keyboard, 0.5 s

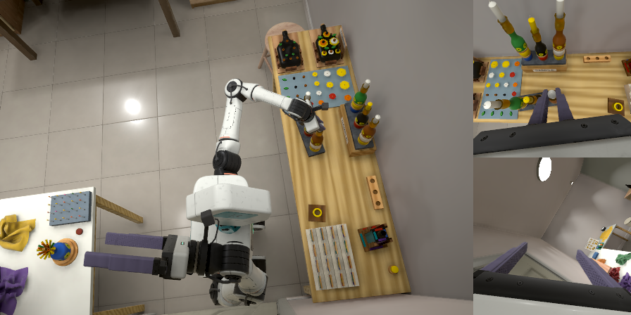R -330 671 62, -97 -24 8, -20 91 36, 128. L 222 1414 635, 44 89 11, 24 0 -97, 19. Base. Camera 1694, -10 94 33, 99 10 0

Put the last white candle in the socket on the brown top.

L> f18 x19
